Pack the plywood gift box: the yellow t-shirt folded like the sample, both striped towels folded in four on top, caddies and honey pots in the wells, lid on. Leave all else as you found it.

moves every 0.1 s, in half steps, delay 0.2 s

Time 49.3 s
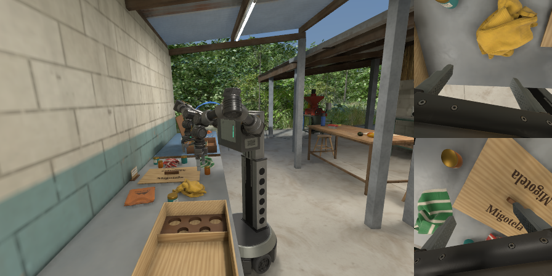C511 R458604643500600500425500434110e439514697 L486605542500600500524500597110e532512508

R467510509500538500500e499506514 L493502531500520500500
R469510509500538502500e503494512 L493500531500520500500
R469508509500536502500e507486509 L493500531500518500500
R469506509500536500500e505492511 L495500532500520500500
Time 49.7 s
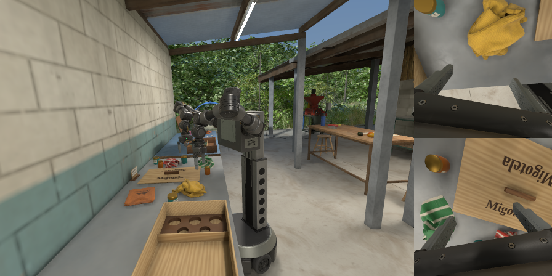C511 R452606644500600500411500455110e439515700 L484605548500600500536500593110e528512512

R467508509500538500500 L495500534500520500500
R469510507500538500497 L495502534500520500500
R472512503500538500500 L498504540500520500500
R476514500500536500493 L502508546502522500497
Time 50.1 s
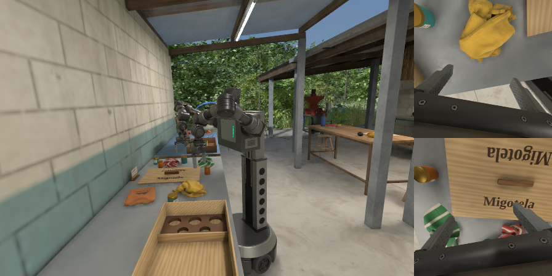C511 R446607646500600500402500478110e439515703 L483605555500600499548500587110e524511515

R480516494500536502500 L505510553502522500500
R483516492500538502497 L509514555500522500495
R483516492500538500500 L509514557500522500500e468498537
R483518492500536500496 L509514557500522500500
